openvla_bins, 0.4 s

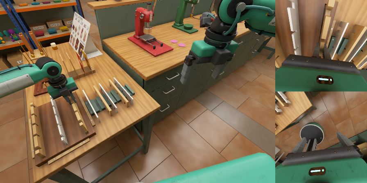R 210 -48 417, 0 70 71, 98 -16 15, 110. L -334 51 635, 7 70 71, 82 -45 36, 12. Base. Camera 571, 0 -70 -72

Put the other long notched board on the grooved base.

128 128 128 128 128 128 255 128 133 131 128 128 128 0 128 128 128
